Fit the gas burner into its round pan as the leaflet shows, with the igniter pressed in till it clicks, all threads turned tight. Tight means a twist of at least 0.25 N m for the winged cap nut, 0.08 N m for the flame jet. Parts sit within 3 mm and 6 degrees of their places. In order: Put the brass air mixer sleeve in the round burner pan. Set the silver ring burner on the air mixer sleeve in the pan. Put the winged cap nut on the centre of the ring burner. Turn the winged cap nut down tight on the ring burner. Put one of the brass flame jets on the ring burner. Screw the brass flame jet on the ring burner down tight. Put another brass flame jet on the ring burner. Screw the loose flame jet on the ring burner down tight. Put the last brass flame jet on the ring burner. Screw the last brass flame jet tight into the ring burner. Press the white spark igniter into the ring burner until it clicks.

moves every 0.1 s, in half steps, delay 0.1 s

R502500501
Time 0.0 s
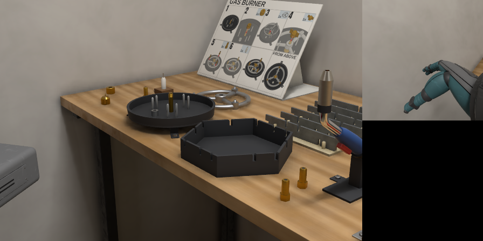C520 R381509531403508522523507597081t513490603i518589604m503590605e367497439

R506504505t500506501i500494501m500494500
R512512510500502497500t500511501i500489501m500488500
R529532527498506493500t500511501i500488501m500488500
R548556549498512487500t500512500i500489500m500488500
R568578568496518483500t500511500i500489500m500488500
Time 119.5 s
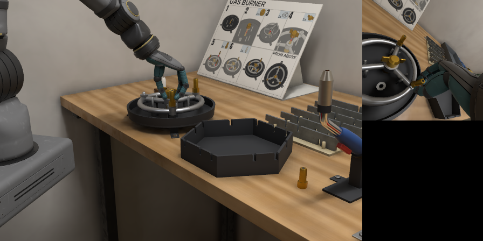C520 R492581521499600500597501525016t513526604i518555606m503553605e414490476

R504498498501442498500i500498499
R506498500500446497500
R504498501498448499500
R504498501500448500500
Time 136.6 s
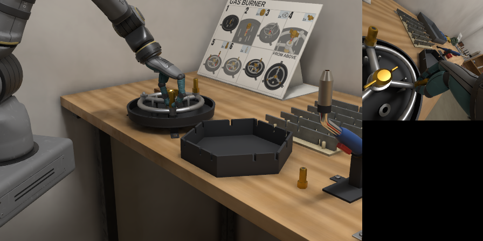C520 R494585522500600500584500446008t508529604i517549606m503549605e436497477

hold
Rt510526488
hold
hold
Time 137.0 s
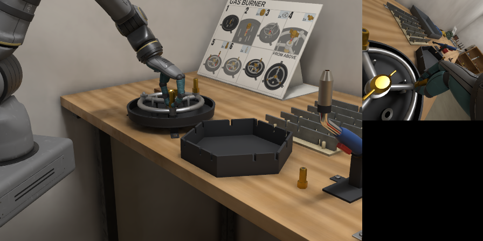C520 R494585522500600500581500442009t509528604i515550606m503549605e436497478

R497500500500482500500t506516495i501488496m501496498e491494489
R496500499500466500500t500501500i500499500m500499500
R496500499500466500500t500499500i500501500m500501500
Rt499499500i499501500m500502500
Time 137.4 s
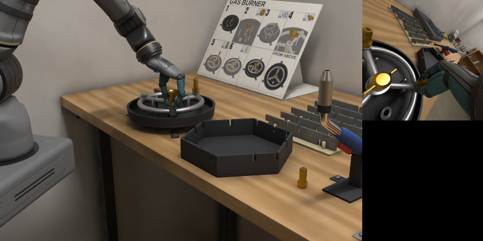C520 R494585522500600500587500451011t509527605i515552607m503549605e433496476

Rt499498500i499501499m500503500
Rt499497500i499501499m500503500
Rt501494500i500506499m500506500
Rt503496500i502505499
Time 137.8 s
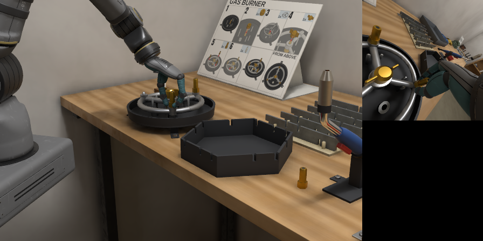C520 R493585522500600500590500456016t508525604i514555606m503553605e433495476

Ri503503499
Rt503500500i502499500m501500500
R502500501500488500500t502496500i501502500m501504500
R502498501500470500500
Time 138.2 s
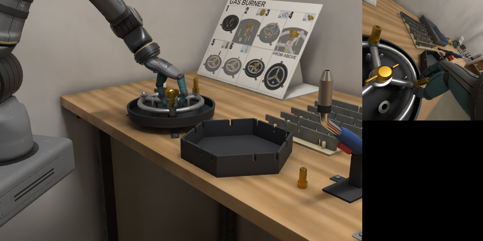C520 R493585522500600500590500456023t512522604i517558605m503557605e432495476

R500492500500464500500
R500482500
R500458500
R503430500t500501500
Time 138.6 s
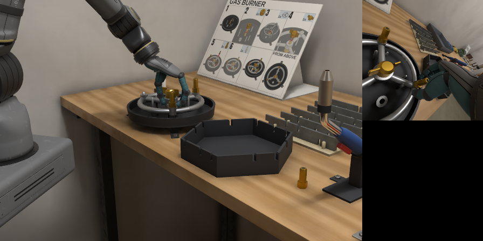C520 R493584522500600500596500472030t513518604i517560605m504560605e426493475

R509422492t500503500i500499500
R517434480500502500500t501510498i500495499m500497499
R537458453500506500500t500502500i501498500m500498500
R561480423500510500500t500506499i500496500m500498500
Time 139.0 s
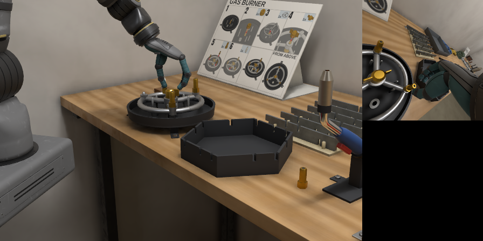C520 R495572519500600500596500472022t513524604i517558605m504559605e417491476

R580492397500512500500t501514496i500491498m500495499
R590498382500514500500t500497500i500501500m500499500e541508464
R594500378500514500500e550512456
R595500376500514500500t499490502i500505501
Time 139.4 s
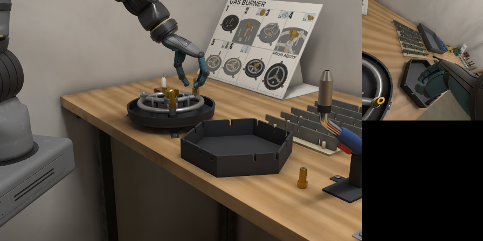C520 R508570502500600500594500465015t513528603i518554604m504556604e422492471

R595500376500514500500
R595500376498516499500
R594502375498516499500
R594502375498516499500e565540445
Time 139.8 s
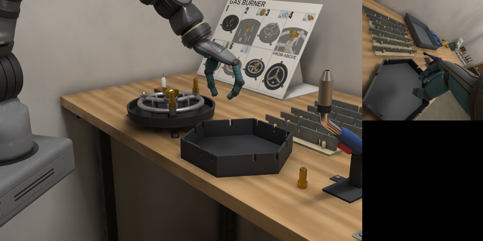C520 R525570480500600501590501457024t513521604i518557605m504557605e433496463

R595512376498514499500
R595528376498514499500
R591550381498514499500
R586568390498514499500
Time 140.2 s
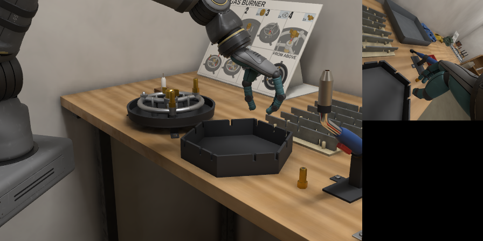C520 R542573458499600500586501449024t513521604i518557605m504557605e445506454

R568568414
R545552444500506497500
R523528473500504497500
R509512492
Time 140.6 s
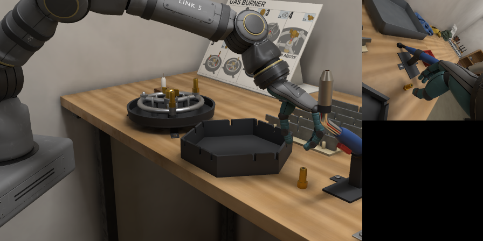C520 R553584443499600500583501444024t513521604i518557605m504557605e454516450

hold
hold
hold
hold
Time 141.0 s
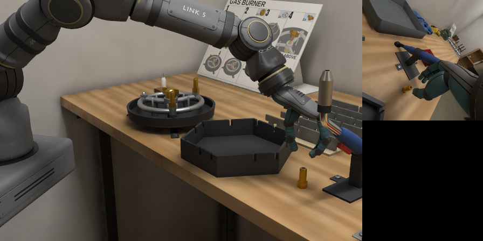C520 R553584443500600500582500443024t513521604i517557605m504557605e455516450

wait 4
R499504502
R500512500e504508493
R500526500
R500540500
R500548503
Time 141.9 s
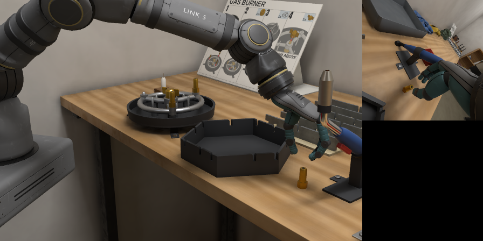C520 R553588442500600500582500443024t513521604i517557605m504557605e455518449

R500550503
R500540503
R500528503
hold
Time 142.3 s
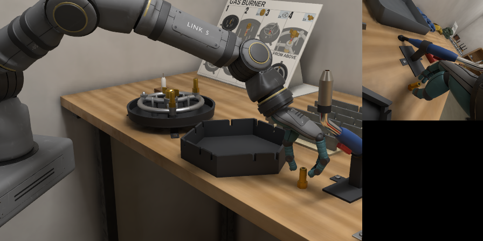C520 R553595443500600500582500443024t513521604i518557605m504557605e457520450

hold
hold
Rt500502500i500498500m500498500
Rt500504500i500496500m500496500
hold
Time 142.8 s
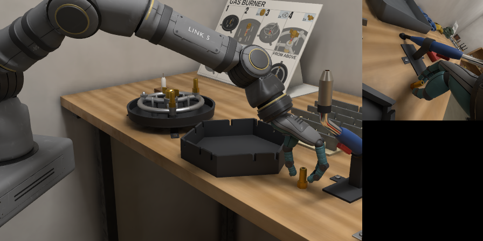C520 R553597443500600500582500443019t513523604i517555605m504555605e457521450

Rt500504500i500496500m500496500
Rt500503500i500496500m500496500
Rt500503500i500496500m500496500
Rt500503500i500496500m500496500
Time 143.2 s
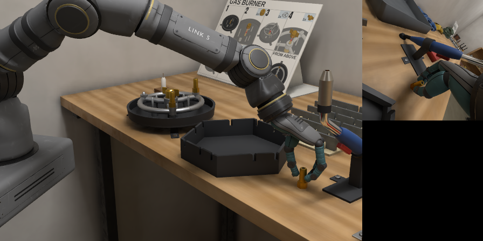C520 R553597443500600500582500443012t513526604i517551605m504551605e457521450

Rt500503500i500496500m500496500
Rt500499500i500501500m500496500
Ri500501500m500496500
Rm500496500
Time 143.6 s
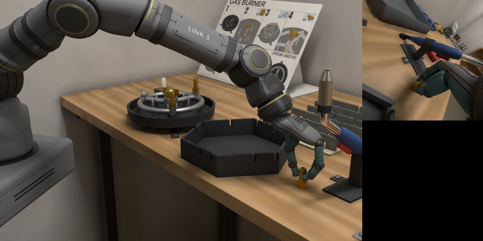C520 R553596443500600500582500443009t513526604i518550605m504546605e457520450

Rt500501500i500499500m500499500
Rt500505499i500496499m500500499
Rt500506499
Rm500499499
